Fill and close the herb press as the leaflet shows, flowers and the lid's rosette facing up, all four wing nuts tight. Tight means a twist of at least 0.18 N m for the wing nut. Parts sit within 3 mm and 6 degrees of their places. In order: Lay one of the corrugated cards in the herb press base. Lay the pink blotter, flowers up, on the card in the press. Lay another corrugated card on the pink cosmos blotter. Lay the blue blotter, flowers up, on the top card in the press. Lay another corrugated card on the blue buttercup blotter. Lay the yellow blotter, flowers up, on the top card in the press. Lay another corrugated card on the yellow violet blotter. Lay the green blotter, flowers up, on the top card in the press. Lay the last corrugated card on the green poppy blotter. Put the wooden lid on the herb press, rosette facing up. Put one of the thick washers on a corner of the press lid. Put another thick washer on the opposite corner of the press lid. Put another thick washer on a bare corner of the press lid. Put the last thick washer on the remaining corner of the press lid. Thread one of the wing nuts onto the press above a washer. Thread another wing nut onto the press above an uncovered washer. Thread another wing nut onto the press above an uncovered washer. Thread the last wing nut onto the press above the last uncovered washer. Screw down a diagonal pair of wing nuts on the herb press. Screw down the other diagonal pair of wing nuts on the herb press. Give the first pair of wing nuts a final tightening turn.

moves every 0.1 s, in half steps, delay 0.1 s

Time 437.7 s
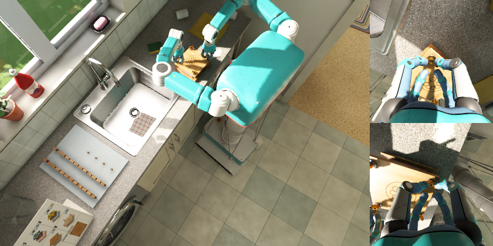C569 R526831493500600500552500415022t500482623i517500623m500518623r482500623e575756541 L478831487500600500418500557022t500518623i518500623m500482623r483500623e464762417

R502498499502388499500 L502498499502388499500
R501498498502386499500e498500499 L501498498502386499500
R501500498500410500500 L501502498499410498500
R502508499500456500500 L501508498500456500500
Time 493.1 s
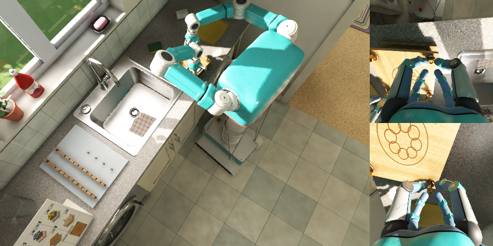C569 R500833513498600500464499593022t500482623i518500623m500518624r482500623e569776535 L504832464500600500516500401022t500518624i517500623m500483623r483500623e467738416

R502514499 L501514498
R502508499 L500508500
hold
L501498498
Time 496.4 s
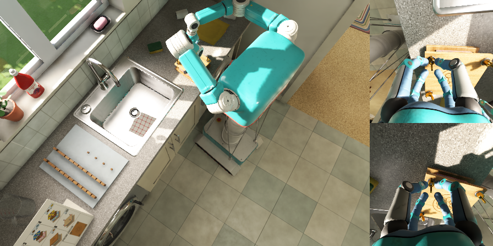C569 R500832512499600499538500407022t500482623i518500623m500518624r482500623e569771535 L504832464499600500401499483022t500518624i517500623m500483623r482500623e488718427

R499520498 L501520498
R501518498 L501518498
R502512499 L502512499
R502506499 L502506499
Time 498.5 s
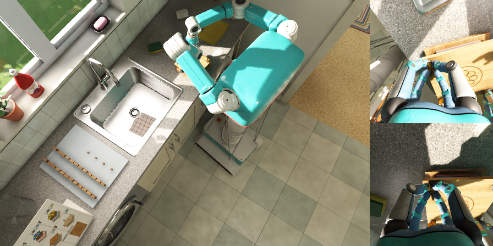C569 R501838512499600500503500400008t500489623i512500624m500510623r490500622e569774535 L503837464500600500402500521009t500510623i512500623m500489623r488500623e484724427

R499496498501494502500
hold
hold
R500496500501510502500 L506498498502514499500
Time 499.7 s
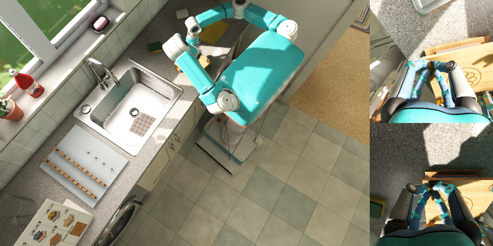C569 R501838512500600500503500400008t500489623i511500624m500510623r490500622e569774535 L503838464500600500402500519008t500510623i512500623m500489623r488500623e484724427

R498496499501514502500
R498496499501524502500
R498496499501530502500
R498496499499530502500
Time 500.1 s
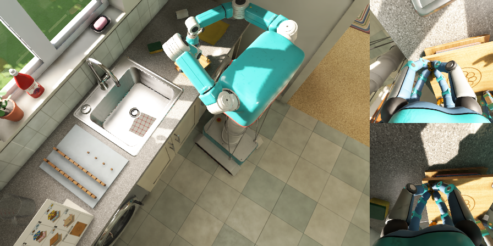C569 R501838512500600500495500400008t500488623i510500623m500510623r490500622e569775535 L503838464500600500402500519008t500510623i512500623m500489623r488500623e484724427

R502498499500492500500t500523485i472500478m500470476r528500478 L502498499500500500500
hold
hold
hold
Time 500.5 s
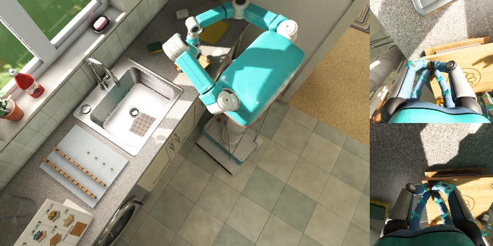C569 R501838512501600501497501400008t500488623i510500622m500510623r490500622e569775535 L502838464500600499402500518008t500510623i512500623m500489623r488500623e483724427

hold
R499496498500510500500 L504498499500510500500
R499496498500514500500 L504498499500518500500
R499496498500514500500 L504498499500522500500
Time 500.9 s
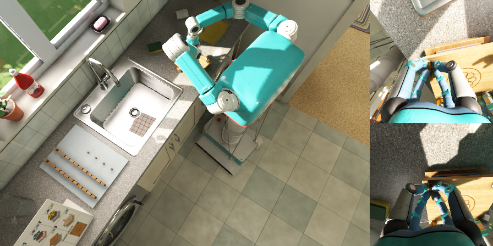C569 R501838512501600501495501400008t500488623i510500622m500510623r490500622e569775535 L502838464500600499402500520008t500510623i512500623m500489623r488500623e483724427

R498496499499514502500 L504498499500522500500
R496496499499512502500
hold
R496496499 L508498500502510499500
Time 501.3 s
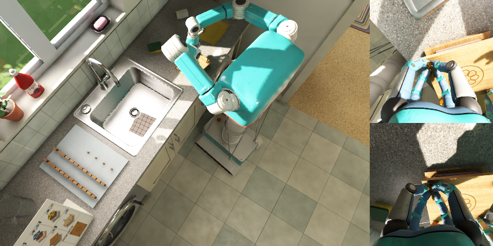C569 R502838512501600500490500400008t500488623i510500623m500510623r490500622e569775535 L502838464500600499404500529008t500511623i512500623m500489623r488500623e482725426

hold
R496496499501508502500
hold
R502498499500500500500 L502498499500500500500
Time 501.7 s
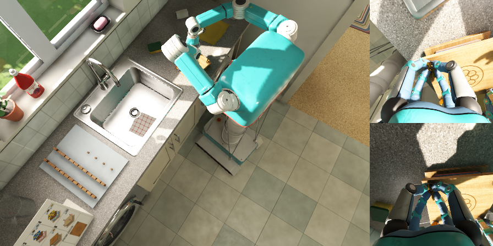C569 R502838512501600501490501400008t500488623i510500623m500510623r490500622e569775535 L502838464500600499404500529008t500511623i512500623m500489623r488500623e482725426

hold
hold
L504498499
R502498499500500500500 L502498499500500500500
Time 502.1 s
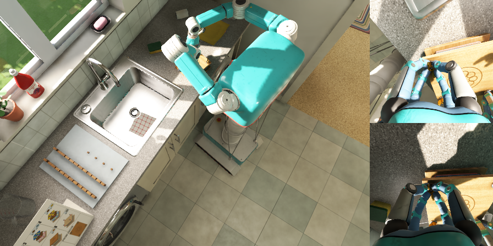C569 R502838512501600501492501400008t500488623i510500622m500510623r490500622e569775535 L501838464500600499404500526008t500510623i512500623m500489623r488500623e482725426

hold
hold
hold
R502498499500500500500 L502498499500500500500
hold
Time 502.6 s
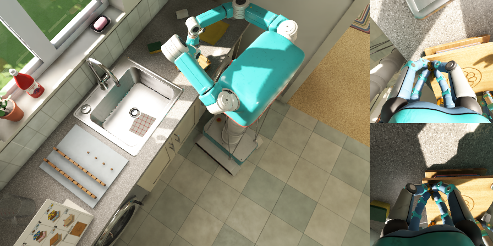C569 R502838512501600501494501400008t500488623i510500622m500510623r490500622e570775535 L501838464500600499403500525008t500510623i512500623m500489623r488500623e482725426

Rt500522485i471500477m500471477
hold
hold
R498496499501500502500t500513493i482500489m500482490r517500490 L506498498501498502500t500480487i472500479m500527479r528500480
R494496500501482502500t500501499i498500499m500498499r502500499 L512498499502480501500t500490493i483500489m500516489r516500489
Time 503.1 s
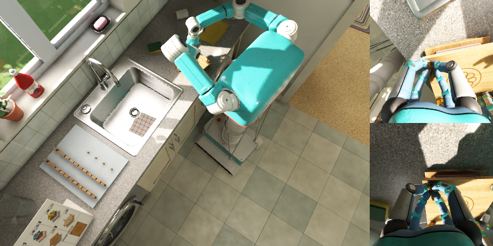C569 R502838512501600501496501400008t500488623i510500622m500510623r490500622e570775535 L501838464500600499403500523008t500510623i512500623m500489623r488500623e482725426

R492496500501466502500t500499500i501500500m500501500r499500500 L512496499502464499500t500503499i500500498m500499498r500500498
R496492499500464500500t500497500i502500500m500502500r498500500 L508492500500462500500t500509500i508500500m500491500r492500500
R498478499500478500500t500497500i503500500m500503500r497500500 L504476499500478500500t500509501i510500501m500490501r491500501
R501460498t500494499i506500499m500508499r494500499 L499460498500494500500t500508501i509500501m500491501r492500501
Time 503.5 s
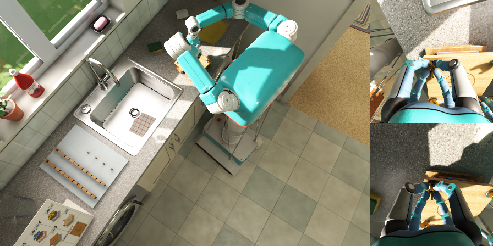C569 R501837512501600501517500401014t500485623i514500624m500512623r487500623e569775535 L503837464500600500400500500017t500516623i515500622m500485622r485500622e485723428

R520444496501492502500t500495500i506500499m500508499r494500500 L482448497500506500500t500503501i504500501m500496501r496500501
R542442494500482500500i505500500 L459444501500514500500m500499500r499500500
R573464492500470500500m500503500r497500501 L429462508500524500500t500499500i499500500m500501500r501500500
R594488481500458500500 L409486516500534500500
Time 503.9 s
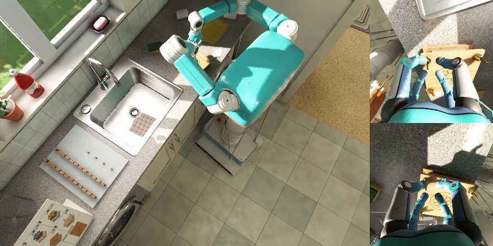C569 R507826512500600501528501404026t500480623i519500623m500520623r482500622e572770539 L496826464500600500400500507028t500521624i521500624m500479623r479500623e481718420

R589500456500450500500m500500501e545494533 L415496543500540500500
R569500428500448500500 L432498569501544502500
R545498410500452500500 L460498584501540502500
R524500410499458498500 L481500587500534500500
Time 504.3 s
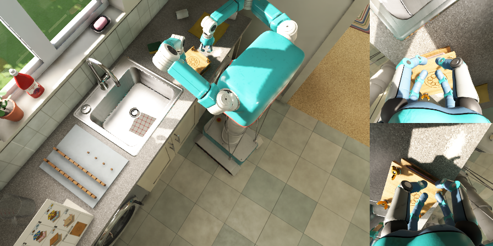C569 R524826500499600501560501420027t500480623i519500623m500520623r481500623e581768546 L479826476500600500407500536027t500520624i520500623m500480623r480500623e472727416

R510510435499472498500 L493508564500522500500
R504518462500486500500 L497518534501512502500
R503512482500494500500 L499512513
L501502504502502501500
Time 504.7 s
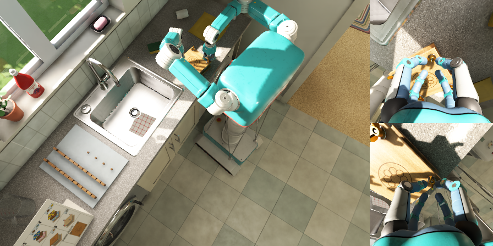C569 R526829488499600500574501432027t500480623i519500623m500520624r481500623e576770541 L478829487500600499413500549027t500520624i520500623m500480623r480500623e474737425

R502498499
hold
hold
hold
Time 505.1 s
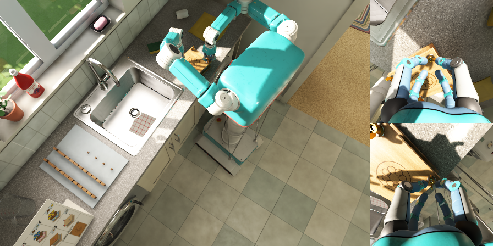C569 R526829488500600500574501433027t500480623i519500623m500520624r481500623e575771541 L478829488500600500413500549027t500520624i520500623m500480623r480500623e474738425

hold
R501500502 L503500497
R502504506 L503504495
R502510506500494500500 L503510495500492500500
R501512502500486500500 L503512497500484500500
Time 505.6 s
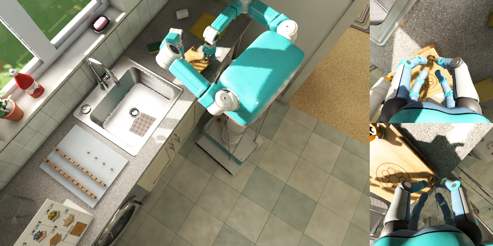C569 R526830489500600500574501433027t500480623i519500623m500520624r481500623e576771541 L478830487500600500413500549027t500520624i520500623m500480623r480500623e474738425

R499514498 L502514499500488500500
R501516498 L502514499
R502516499 L502514499
R502516499 L502514499
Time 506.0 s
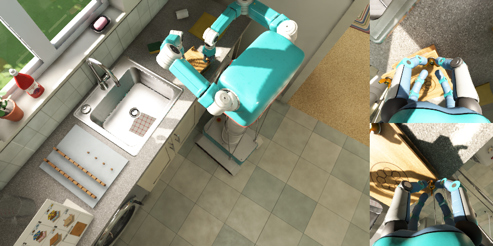C569 R526834489500600500578500437027t500480623i519500623m500520624r481500623e576773541 L478834487500600500409500543027t500520624i520500623m500480623r480500623e474740426

R502514499 L502514499
R501510498 L501512498
R501506498 L499506498
hold
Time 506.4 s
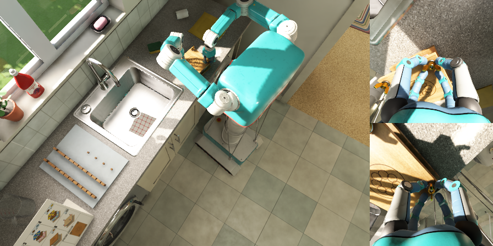C569 R526837489500600500578500437027t500480623i519500623m500520624r481500623e576775541 L478837487500600500409500543027t500520624i520500623m500480623r480500623e474742427

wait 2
Rt500506500i496500500m500494500r504500500 Lt500494500i494500500m500505500r505500500
L502498499
R499496498500504500500t500506500i495500500m500494500r505500500 L502498499500504500500t500494500i494500500r505500500
R499496498500508500500t500506499i495500500m500494499r505500500 L502498499500510500500t500494500i494500500m500505500r505500500
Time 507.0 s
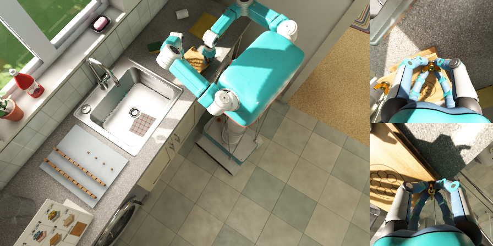C569 R526837489500600500578500437019t500484624i517500623m500517624r483500623e576775541 L478837487500600500410500543020t500516624i517500624m500483623r483500623e474742427

R502496499500516500500t500506499i495500500m500494499r505500500 L501496498500516500500t500494500i494500500m500505500r505500500
R502498499500526500500t500505500i495500500m500499499r505500500 L501496498500526500500t500497499i494500499m500505500r505500500
R502498499501544502500t500499500i495500500r505500500 L504498499500544500500t500500499i499500499r506500500
R501498498499560502500t500504498i494500497m500492496r506500497 L502498499500560500500t500490494i487500492m500512493r512500493
